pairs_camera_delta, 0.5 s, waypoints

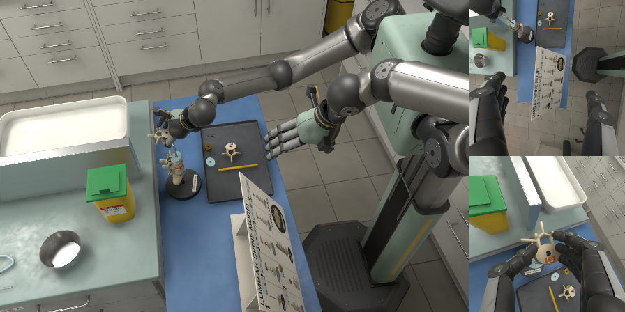R -223 -77 1288, -57 18 80, 15 -94 32, 27, tips 0 -24 145, 23 18 146, 0 21 146, -23 25 147. L 152 -19 934, -24 39 89, 97 2 25, 126, tips 0 76 145, 23 -74 147, 0 -74 147, -23 -74 147. Base. Camera 1274, -4 -61 -79

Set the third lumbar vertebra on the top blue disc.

R: position x=+15 y=+18 z=+10 rotation rx=+0.7 ry=+1.0 rz=+0.5 grip=-15 thumb thumb_x=+0 thumb_y=+7 thumb_z=-2 index index_x=+0 index_y=+0 index_z=+0 middle middle_x=+0 middle_y=-3 middle_z=-1 ring ring_x=+0 ring_y=-8 ring_z=-2 | L: position x=+0 y=+0 z=+0 rotation rx=-0.1 ry=+0.0 rz=+0.0 | base forward=+0 left=+0 turn_left=+0.0
